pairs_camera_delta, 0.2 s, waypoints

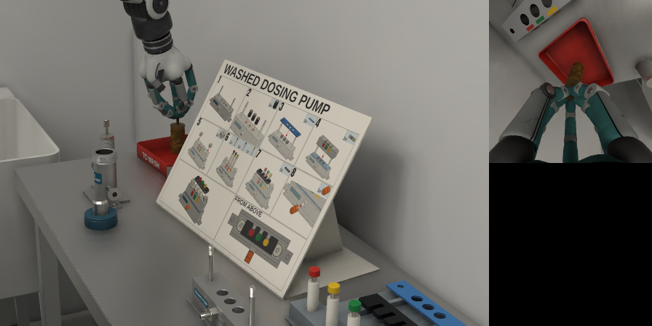R -142 -112 1715, 19 79 58, -57 -39 72, 7, tips 0 -11 146, 11 -4 146, 7 9 146, -7 10 147, -12 -4 146. Camera 621, 2 -94 -35

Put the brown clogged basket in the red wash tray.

position x=+0 y=+16 z=+6 rotation rx=-0.1 ry=+0.3 rz=+0.4 grip=-7 thumb thumb_x=+0 thumb_y=+9 thumb_z=-5 index index_x=-11 index_y=+2 index_z=-6 middle middle_x=-7 middle_y=-9 middle_z=-6 ring ring_x=+6 ring_y=-11 ring_z=-7 little little_x=+12 little_y=+4 little_z=-7
